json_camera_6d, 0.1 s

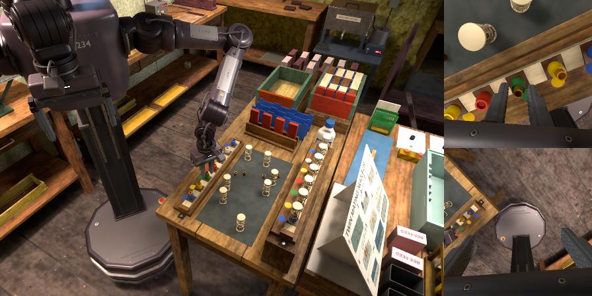R -292 -45 589, -2 74 68, -90 28 -33, 110. L -58 91 1079, -2 74 68, -85 34 -39, 24. Base. Camera 864, 2 -74 -68
{"right": {"position": [-0.292, -0.045, 0.589], "rotation": [0.431, 0.616, -0.659, -0.902, 0.278, -0.330], "gripper": 0.110}, "left": {"position": [-0.058, 0.091, 1.079], "rotation": [0.520, 0.585, -0.623, -0.854, 0.340, -0.394], "gripper": 0.024}, "base": [0.000, 0.000, 0.000]}

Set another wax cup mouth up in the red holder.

{"right": {"position": [-0.292, -0.045, 0.588], "rotation": [0.431, 0.617, -0.659, -0.902, 0.278, -0.331], "gripper": 0.110}, "left": {"position": [-0.058, 0.087, 1.076], "rotation": [0.520, 0.584, -0.623, -0.854, 0.339, -0.394], "gripper": 0.024}, "base": [0.000, 0.000, 0.000]}
